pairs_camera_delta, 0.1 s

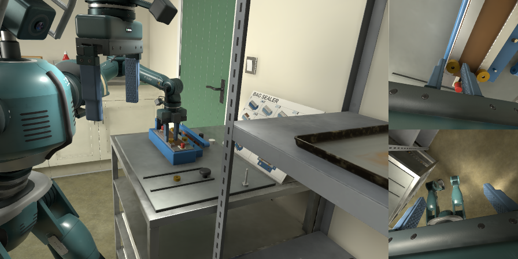R -121 -42 416, -5 95 31, -21 30 -93, 110. L -94 34 1087, -6 94 33, 84 -13 53, 31. Base. Camera 481, 5 -95 -31

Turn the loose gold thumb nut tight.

L: position x=+0 y=+0 z=+0 rotation rx=+0.2 ry=-2.8 rz=-0.9 grip=-31
